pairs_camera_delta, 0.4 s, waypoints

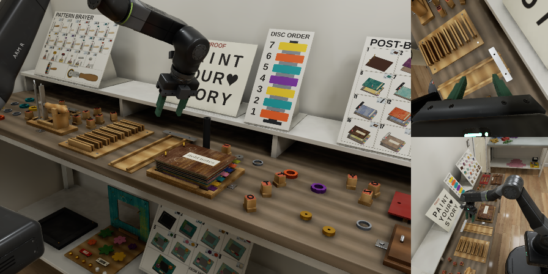R -110 -77 1116, -33 75 57, 83 -5 55, 60. Base. Camera 462, 2 -93 -37

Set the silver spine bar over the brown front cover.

position x=+12 y=+27 z=+58 rotation rx=-7.8 ry=-12.0 rz=-22.7 | base forward=+0 left=+0 turn_left=+0.0
